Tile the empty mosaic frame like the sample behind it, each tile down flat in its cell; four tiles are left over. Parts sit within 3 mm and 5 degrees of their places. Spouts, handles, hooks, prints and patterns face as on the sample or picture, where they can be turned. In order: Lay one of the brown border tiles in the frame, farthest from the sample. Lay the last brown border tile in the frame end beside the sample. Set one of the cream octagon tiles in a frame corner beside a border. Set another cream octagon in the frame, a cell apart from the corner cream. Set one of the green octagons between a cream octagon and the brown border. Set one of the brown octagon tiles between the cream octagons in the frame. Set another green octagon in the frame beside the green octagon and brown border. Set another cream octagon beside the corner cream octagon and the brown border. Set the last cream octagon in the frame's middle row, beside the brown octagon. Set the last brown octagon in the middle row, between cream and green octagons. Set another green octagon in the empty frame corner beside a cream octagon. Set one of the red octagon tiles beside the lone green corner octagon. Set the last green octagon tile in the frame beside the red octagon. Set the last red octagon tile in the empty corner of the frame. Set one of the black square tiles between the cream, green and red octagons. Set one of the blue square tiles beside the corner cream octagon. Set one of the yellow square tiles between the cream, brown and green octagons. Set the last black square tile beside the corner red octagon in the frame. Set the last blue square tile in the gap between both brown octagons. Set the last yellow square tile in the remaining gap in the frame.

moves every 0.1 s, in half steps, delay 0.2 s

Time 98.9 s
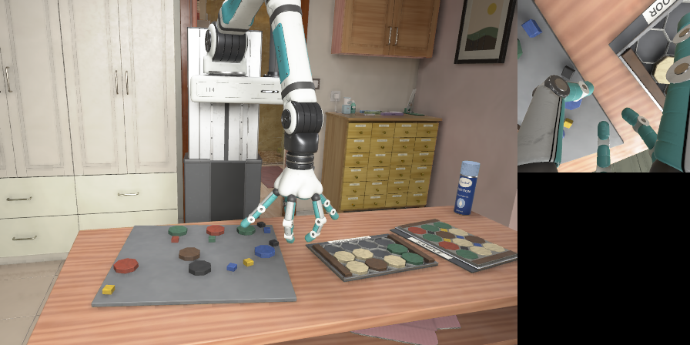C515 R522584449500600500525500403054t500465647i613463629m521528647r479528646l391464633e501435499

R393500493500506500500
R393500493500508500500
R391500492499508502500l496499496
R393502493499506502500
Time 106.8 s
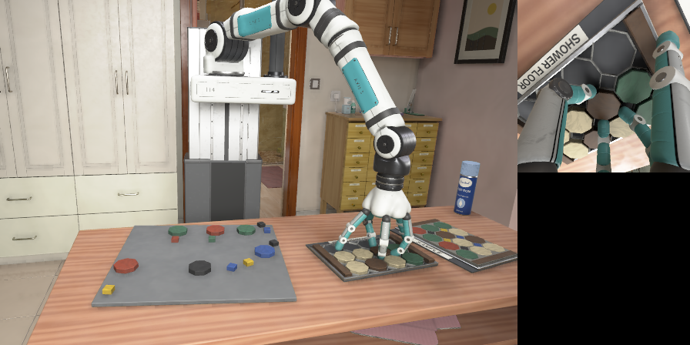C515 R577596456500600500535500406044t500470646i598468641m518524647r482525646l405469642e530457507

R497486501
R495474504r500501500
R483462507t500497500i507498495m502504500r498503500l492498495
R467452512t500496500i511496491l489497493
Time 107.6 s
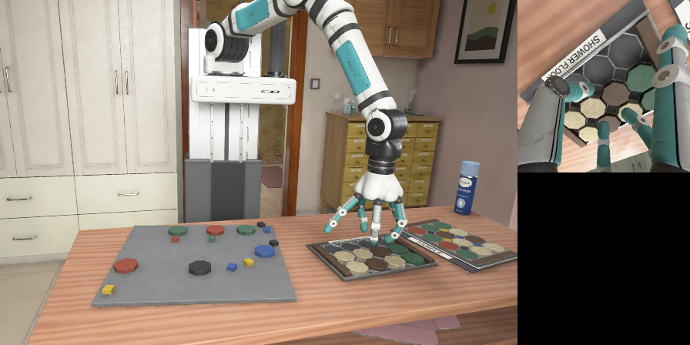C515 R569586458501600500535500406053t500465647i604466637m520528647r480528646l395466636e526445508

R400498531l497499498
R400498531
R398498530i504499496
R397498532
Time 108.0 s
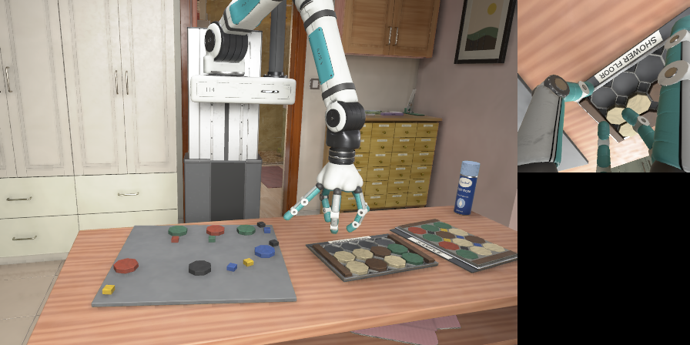C515 R545584466501600500535500406054t500465647i610464632m521529647r479528646l388464630e515432507

R399498533l498499498
R400498531
R400500531
R402504532l500500499
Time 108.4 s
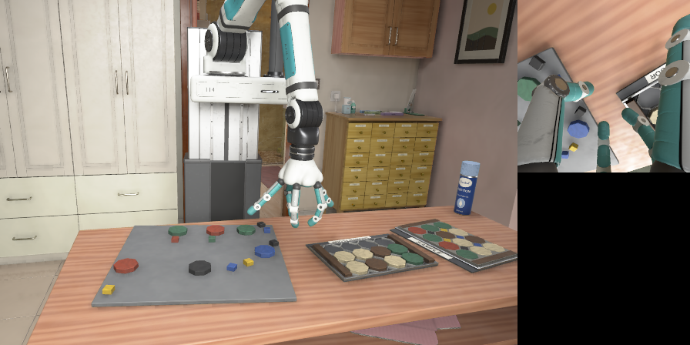C515 R526584472501600500535500406054t500465647i610464632m521529647r479528646l388464630e507427506

R411506528
R424506524
R443506518
R462506512l500500501
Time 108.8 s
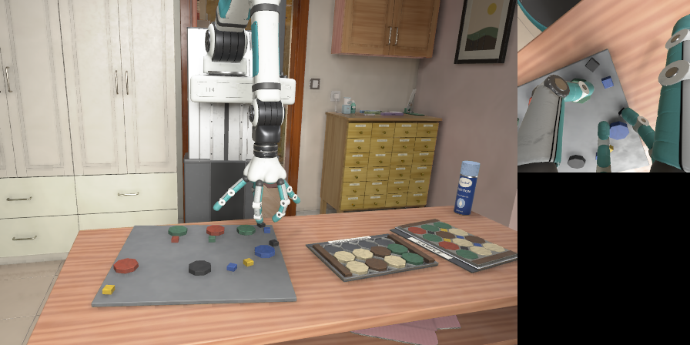C515 R505585478501600500535500406054t500465647i610464632m521529647r479528646l388464630e495424504

R480504508
Rl500500501
hold
hold
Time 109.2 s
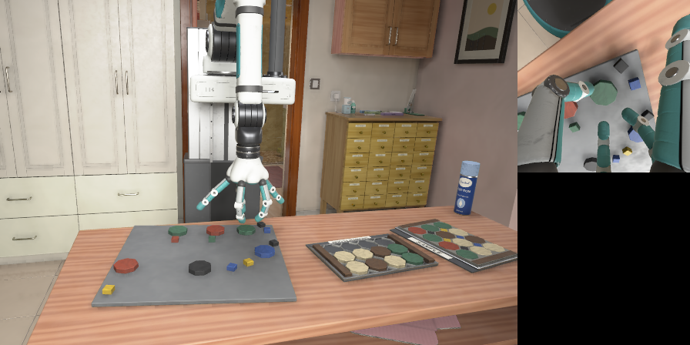C515 R496587480501600500535500406054t500465647i610464632m521529647r479528646l387463629e490424502

Rl499500499
R497502501500502500500
R499518502
R499534502500504500500l498499498
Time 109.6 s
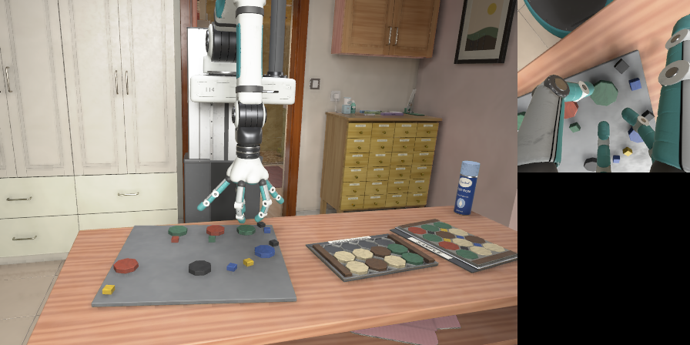C515 R496587480500600500535500406054t500465647i610464632m521529647r479528646l389464631e490424502

R499536502
R497528501
R497518501
R497510501
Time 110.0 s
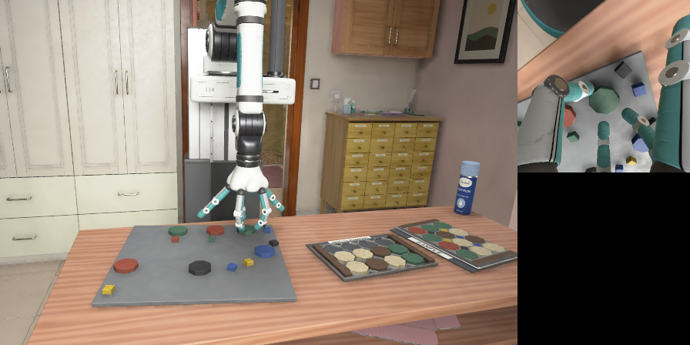C515 R496593480500600500532500405054t500465647i610464632m521529647r479528646l388464630e491430498

hold
hold
Rt500502500i502499498m499498499r501499500
R499498502t500505500m497495499r503496500
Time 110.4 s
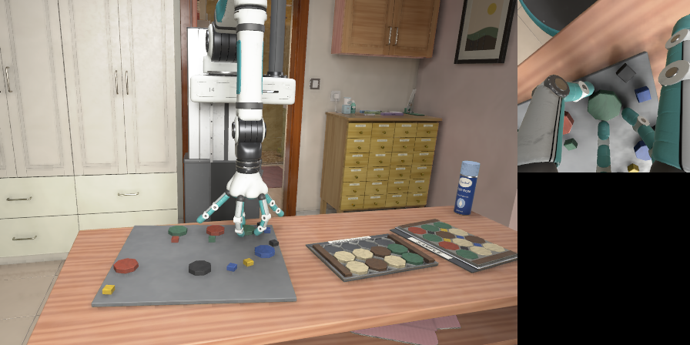C515 R496596480500600500532500405054t500465647i610464632m521529647r479528646l387463629e491433497

Rm497495500
Rt500505500r503496500
Rt500505500m497496500r503496500
Rt500501500m499499500r501499500
Rt500504498i500500499m497497498r502497498l502501502
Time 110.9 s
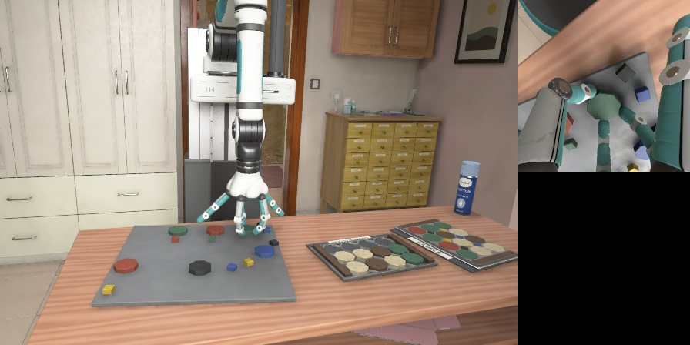C515 R496596480500600500532500405044t500470647i611464631m518524647r482525647l387463629e492433497

Ri497501502l505502505
R497496501t500506498i496502504m496495498r503496498l507502506
R497488501i497501503l506502505
R502478501r504496499l505502504
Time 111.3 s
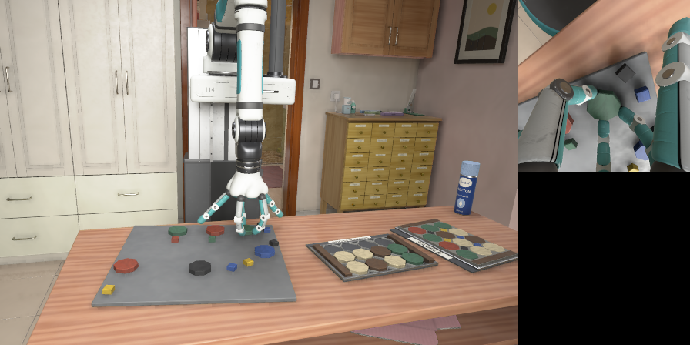C515 R496596480500600500532500405042t500471646i606465635m517524646r482524646l390464632e492433497

R515468497i498500501m497496498l505502504
R532462490l505502504
R557468478
R577478470500498500500
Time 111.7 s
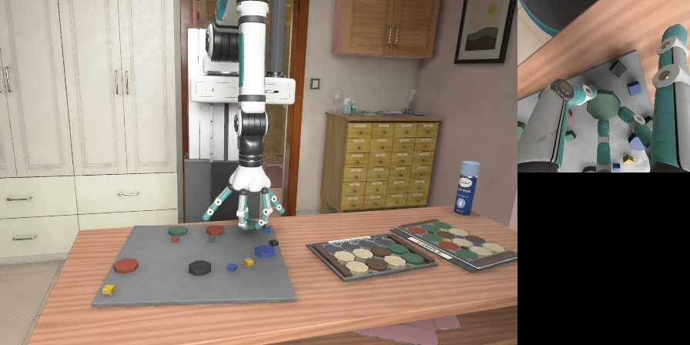C515 R499590479500600500532500405042t500471647i602467638m517523647r482524647l397467637e492429499

R586488466
R586496466
R586500466
R586500466
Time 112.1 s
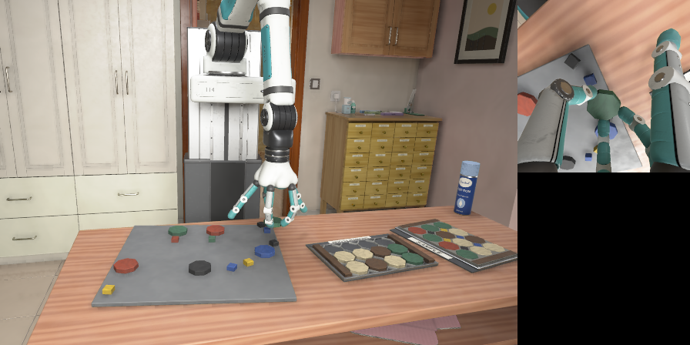C515 R516587473500600500533500406042t500471647i599467641m517523647r483524647l399468639e501427503

R587502467498498499500
R585506468
R574510471
R562512476501498498500
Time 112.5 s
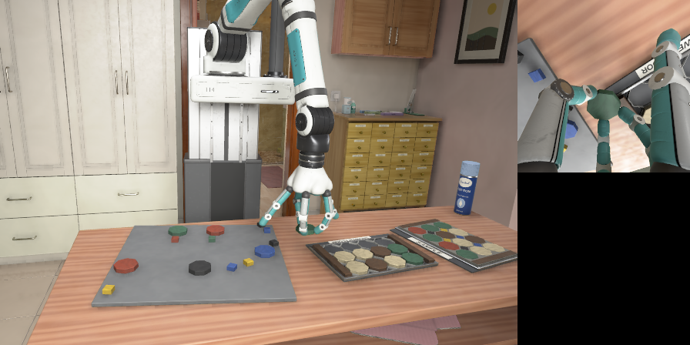C515 R536587465499600500534500406042t500471647i599467641m517523647r483524647l399468639e511433505

R545512483
R529510488
R512504495
R502498501
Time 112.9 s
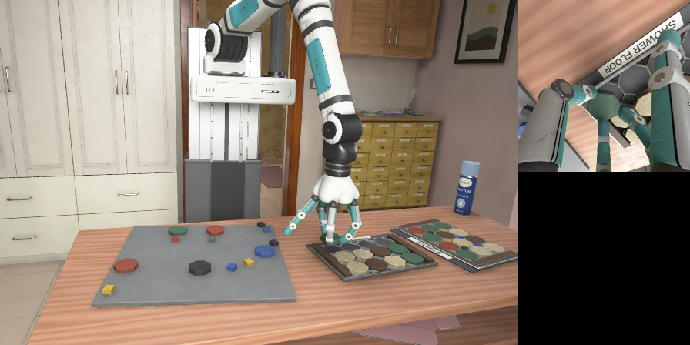C515 R548591460500600500535501406042t500471647i599467641m517523647r483524647l399468639e518440504

hold
hold
R497508501
R497518501500502500500
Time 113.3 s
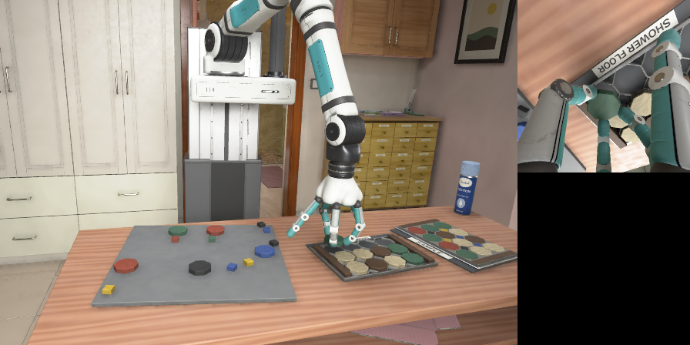C515 R550591459500600500535500406042t500471647i599467641m517523647r483524647l399468639e519442504

R497518501
R497512501
R497508501498500499500
R499504502t500504498i503499498m498497499r503497498
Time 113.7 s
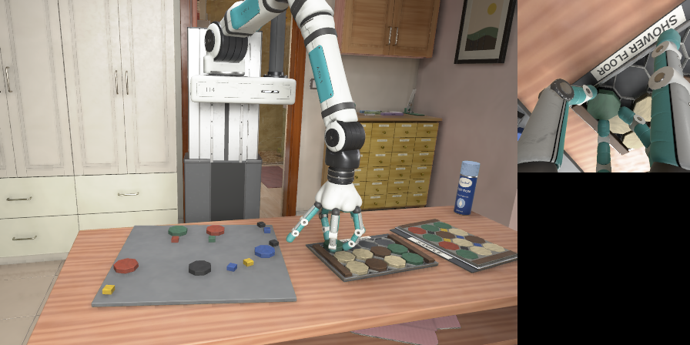C515 R549595459500600501534501406042t500471647i599467641m517523647r483524647l399468639e519444503

Rt500501500i501500499m499499500r501499500
Rt500499500i501500500m500501500r500501500
R497498501m500501500r499501500
Rt500499500
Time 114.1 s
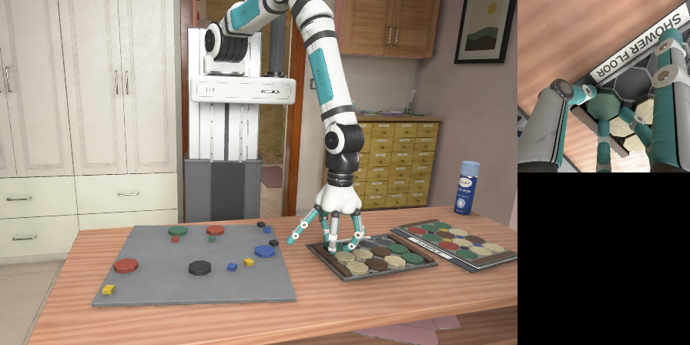C515 R550596459500600500534500406043t500471647i599467640m518524647r482524647l399468639e519446503

Rt500499500m501501500r499501500
Rt500498500m502502500r499502500
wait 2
Rm500501500
R499496502
R499488502
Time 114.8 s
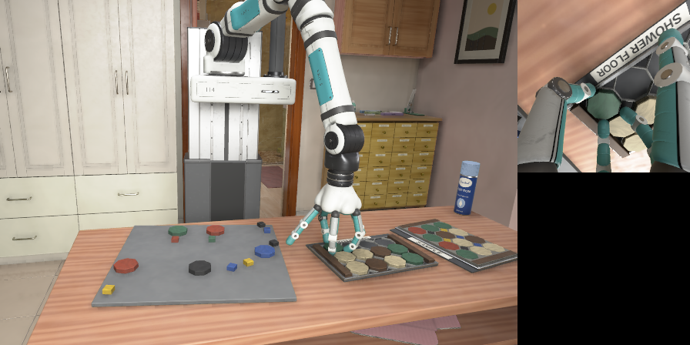C515 R549596459500600500534500406048t500468647i599467640m519526647r481526647l399468639e519446503

R495476502t500499500m501501500r499501500
R481460506500502500500t500497500i506498496m502502500r498502500l495498496
R462452512500506500500i509497493l492497494
R434456518500508500500i509497493l492497493
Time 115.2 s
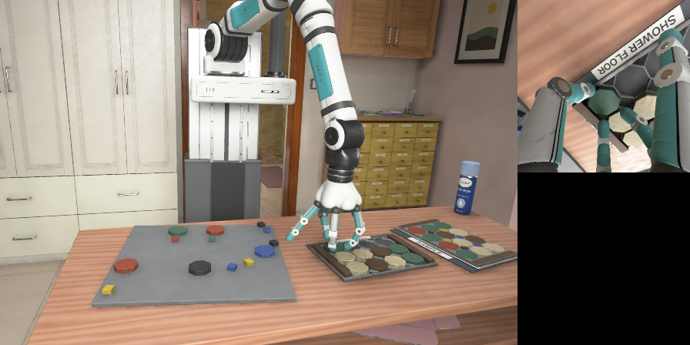C515 R549592459500600500534500406050t500467647i600467640m520527647r480527647l399468639e519444503

R410468525500510500500i508498494l493497493
R397482528500512500500i505498495l495498495
R395494528502512501500i503499497
R395498528502510501500i503499497l498500498
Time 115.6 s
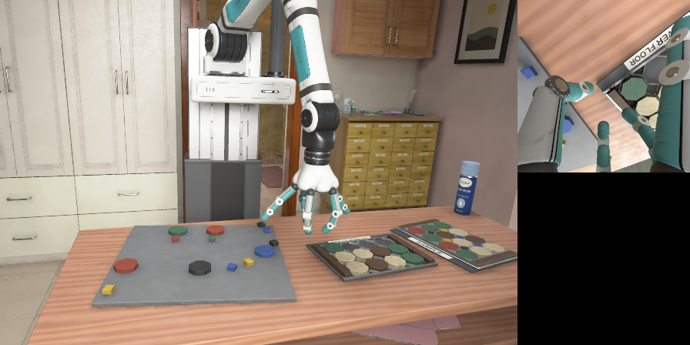C515 R533584463500600500527499404054t500465647i610464632m521528647r479528647l391464632e511432505

R395498528500510500500
R395498528500510500500l499500499
R396500531499510502500i504499496l499500500
R397502529499512502500
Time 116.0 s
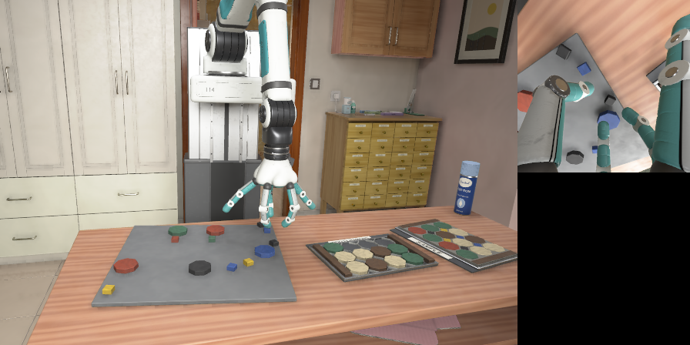C515 R510584469501600500519500402054t500465647i610464632m521528647r479528647l388464629e499426503

R397504528500512500500
R406506525502510501500i503499497
R421506522501510503500
R442506517499508502500
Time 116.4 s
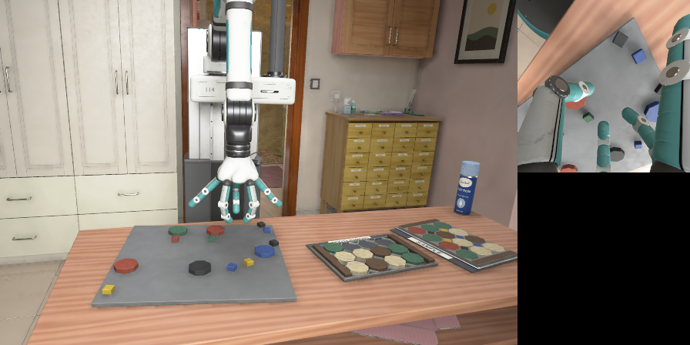C515 R488585475501600500511500401054t500465647i611464631m521528647r479528647l387464629e485424501

R461506514500506500500
R480504508500504500500
hold
hold
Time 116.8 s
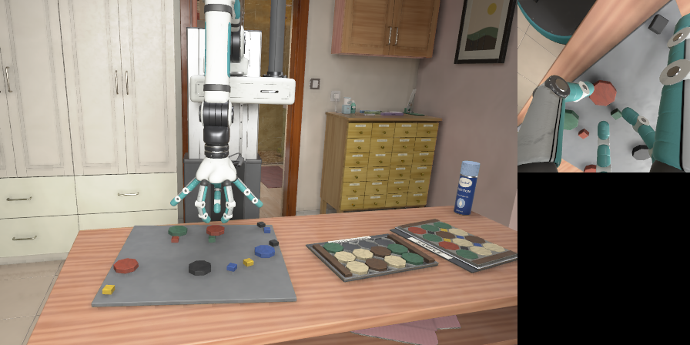C515 R476587478500600500505500400054t500465647i611464630m521528647r479528647l387464629e476424500

R500498500
hold
hold
hold
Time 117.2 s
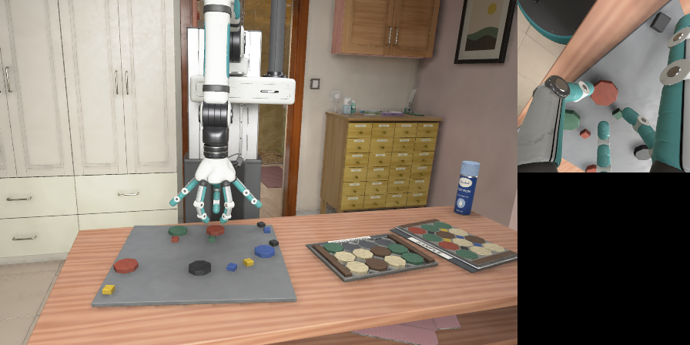C515 R476587478500600500505500400054t500465647i612464630m521528647r479528647l387464629e475424500

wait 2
R499518502
R501536503
R500538500500498500500
R499528502
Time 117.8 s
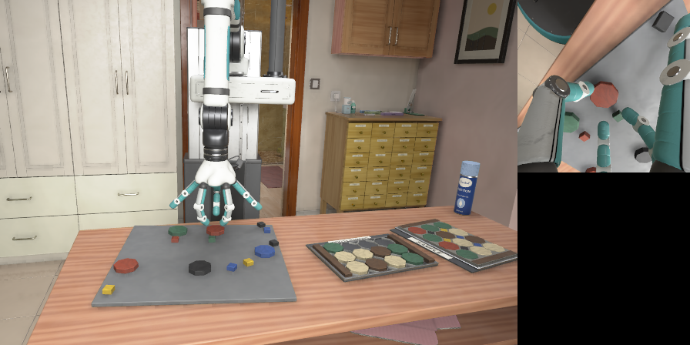C515 R476590478500600500505500400054t500465647i612464630m521528647r479528647l387464629e475426499

R499518502
R498510504
hold
hold
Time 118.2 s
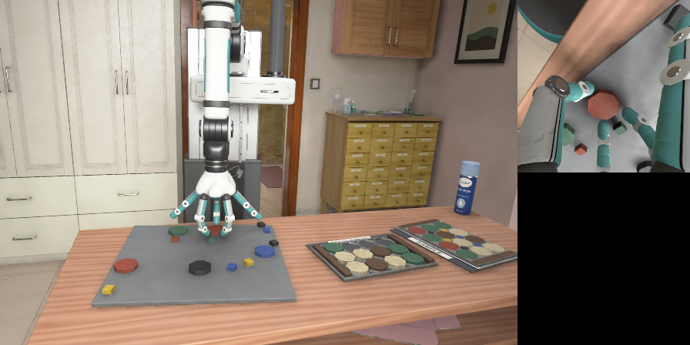C515 R477596478500600500506500400054t500465647i612464630m521528647r479528647l387464629e476432495

Rt500503500i501500499m498498500r502498500
Rt500506500m496495500r504495500
Rt500506500
Rt500506500m496495500r504495500
Rt500503499m498498499r502498499
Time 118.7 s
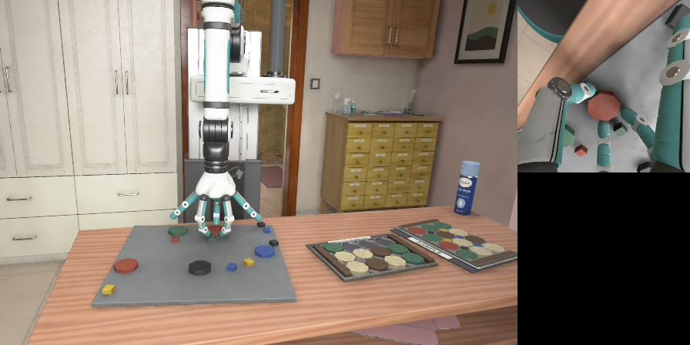C515 R476596478500600500506500400046t500469647i611464631m519525647r481526647l387464629e476433495

Rt500505497i499500500m497496497r503496497l503501502
R499498502t500505497i497501503l506501505
R499488502t500507498i496501503m496495498r504495498l506502505
R502476501i497501502l506502505
R519466499500498500500i497501502l506502505
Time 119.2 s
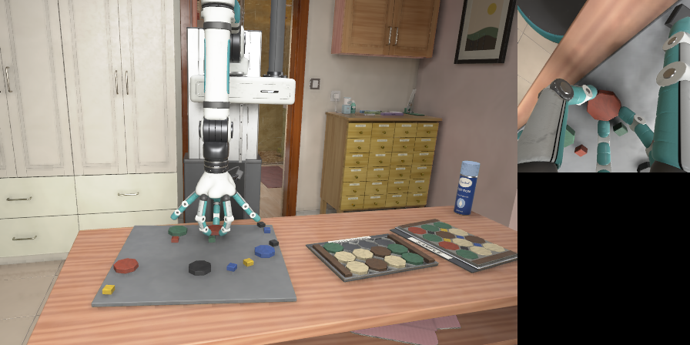C515 R477596478500600500506500400042t500471646i607465634m517523646r482524646l390465632e476433495

R539464494500496500500i495502504l506502505
R567470488500494500500i494502504l505502504
R590478484500492500500l502500501
R601488483500490500500l499499499
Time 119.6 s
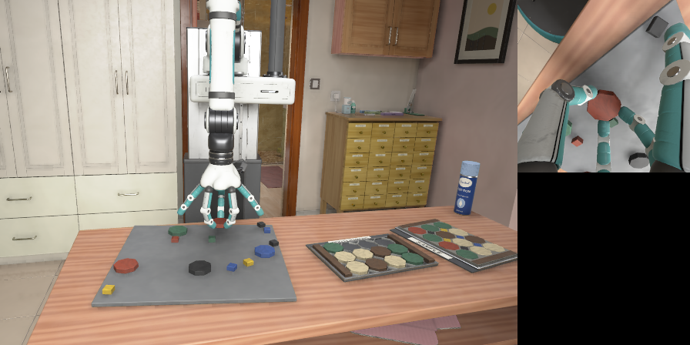C515 R481589477500600500507500400042t500472647i603467637m517524647r483524647l397467638e479427498

R601496483500490500500i497501501l499500499
R600498485501490498500i497501502l501501501
R600498485501490498500
R599498484499490497500
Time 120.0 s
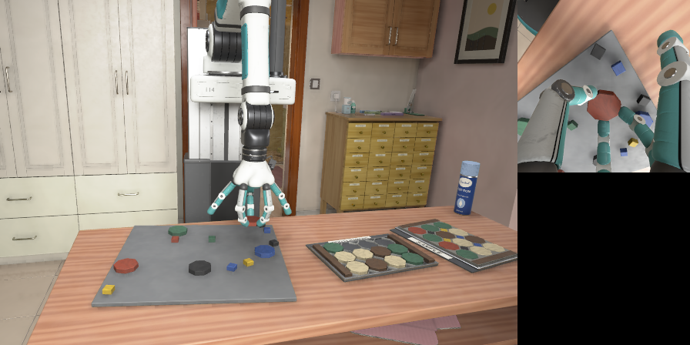C515 R503587473499600500514500401042t500472647i598468641m517524647r483524647l399467639e494426502

R599498484499490497500i499500500l500500499
R599498484500492500500
R600500482500492500500l500499500
R600504482499490497500l504501502
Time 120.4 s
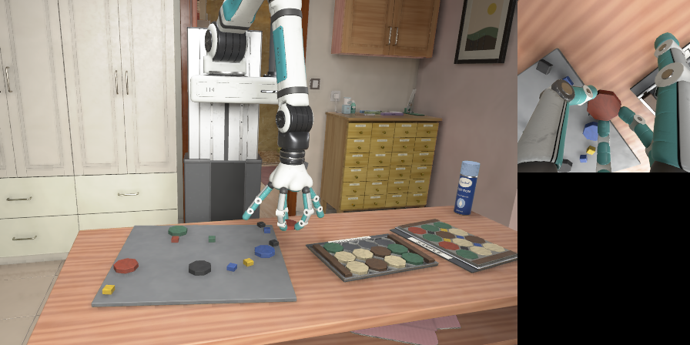C515 R525587470500600500522500402042t500472647i595469642m517524647r483524647l400468640e507430504

R597506483499490497500
R586508486498490499500l502501501
R574512489498490499500l501501501
R554512492501492498500
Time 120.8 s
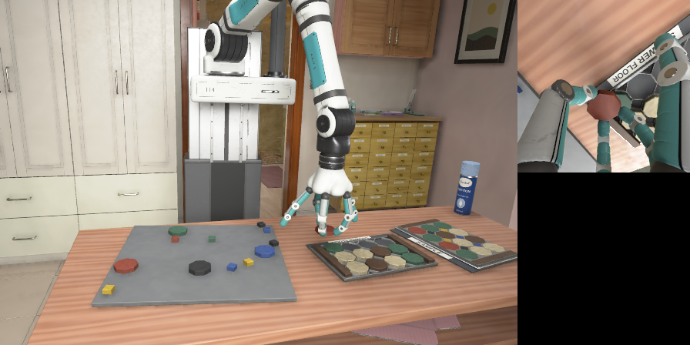C515 R550588465499600500529500404042t500472647i595469642m517524647r483524647l404469642e521439507

R532510494501494498500
R514504498
hold
hold
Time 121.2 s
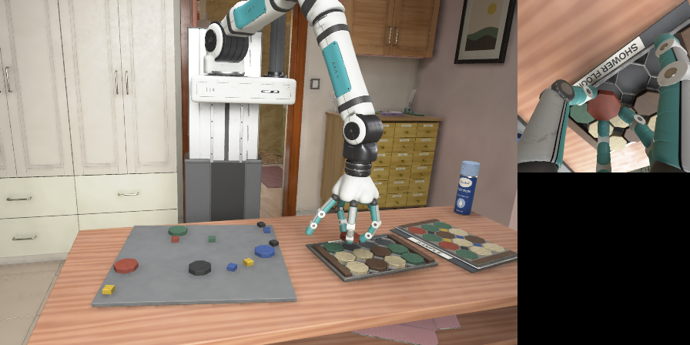C515 R561591463500600500534500406042t500472647i595469642m517524647r483524647l404469642e524443508

hold
R497508501500498500500
R497516501
R497516501498498499500
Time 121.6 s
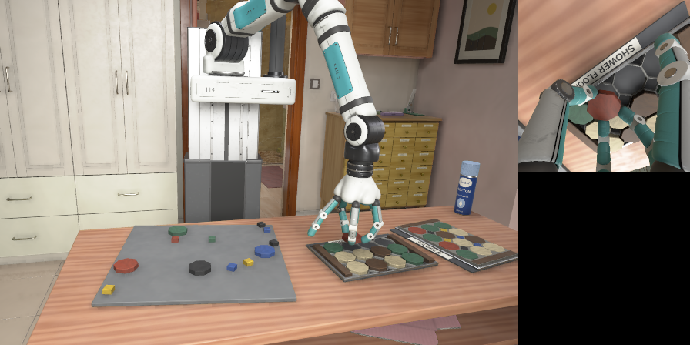C515 R561591463500600500535500406042t500472647i595469642m517524647r483524647l405469642e525444507

R497512501
R496508503
R497504501t500505498m497497499r503497499
Rt500502500m499499500r501499500
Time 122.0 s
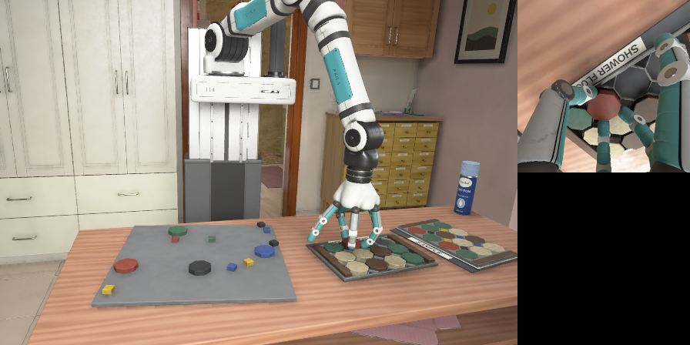C515 R561595463500600500536500407042t500472647i595469642m517524647r483524647l405469642e525447507

R499500502t500499500m501500500r500501500
R499498502
Rt500499500m501501500r500501500
Rt500499500r499501500
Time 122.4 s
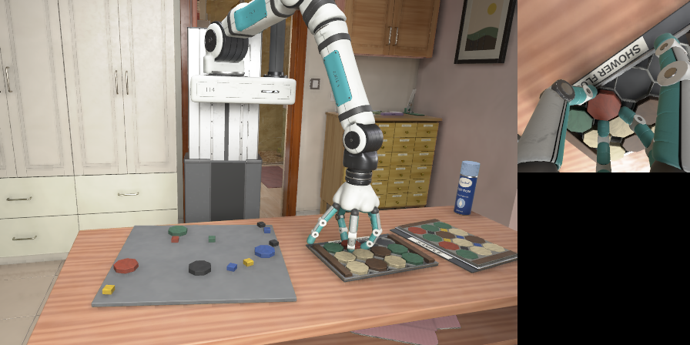C515 R561596463500600500536500407043t500471648i595469642m518524647r482524647l405469642e526447507

Rt500497500m501503500r498503500
Rm501502500
hold
hold
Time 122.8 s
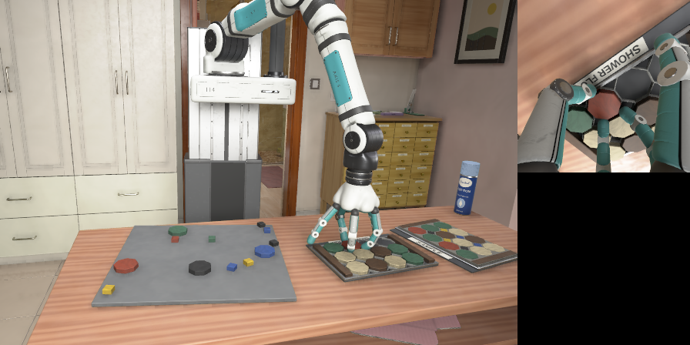C515 R561596463500600500536500407046t500469647i595469642m519525647r481525647l405469642e526447507

R497496501r500502500
R497488501
R495476502r500501500
R482462504502502501500t500497499i507498496m501502499r499502499l493498495
R463452506502504501500i512496492r499501499l488496492
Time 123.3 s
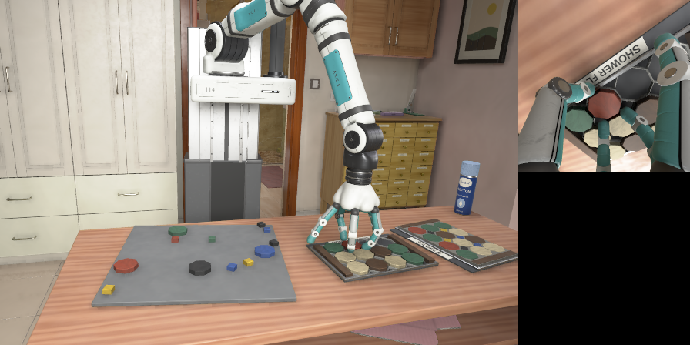C515 R561594463500600499536499407051t500467648i595469642m520527647r480528647l405469642e525445507

R435456509500506500500i513496491r499500500l488496491
R410468512500508500500i510497492l490496492
R396482513500510500500i507498494l496498496
R394492512500510500500
